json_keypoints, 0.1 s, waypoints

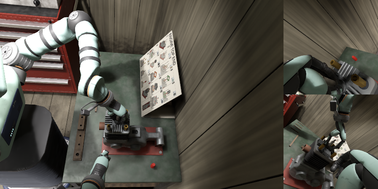R 475 -185 1081, 7 20 -98, 36 91 21, 14, tips 14 20 91, 14 58 92, 6 36 62. L 519 -1 1053, 0 0 -100, -97 25 0, 13, tips 15 -26 104, 19 -51 105, 7 -52 105. Base. Camera 512 -331 1797, 12 51 -85, 99 -2 13
{"right": {"points": [466.3, -209.1, 1198.5, 469.1, -200.8, 1077.6, 481.5, -169.8, 1084.8], "thumb": [14.0, 20.4, 90.8], "index": [14.5, 58.2, 91.8], "middle": [5.6, 36.3, 62.0]}, "left": {"points": [518.7, -1.1, 1173.3, 502.8, 3.3, 1053.3, 534.3, -5.0, 1053.3], "thumb": [15.4, -26.3, 103.9], "index": [18.5, -51.1, 105.0], "middle": [6.8, -52.0, 105.1]}, "base": [0.0, 0.0, 0.000]}

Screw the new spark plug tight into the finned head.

{"right": {"points": [466.5, -208.1, 1198.6, 469.2, -200.6, 1077.7, 481.8, -169.7, 1084.7], "thumb": [14.3, 19.9, 90.7], "index": [14.5, 58.2, 91.7], "middle": [5.6, 36.2, 62.0]}, "left": {"points": [519.3, 0.9, 1174.6, 509.5, 3.3, 1054.6, 528.9, -1.7, 1054.6], "thumb": [12.0, -57.1, 88.7], "index": [16.8, -33.2, 97.1], "middle": [4.3, -37.5, 97.3]}, "base": [0.0, -0.1, 0.000]}
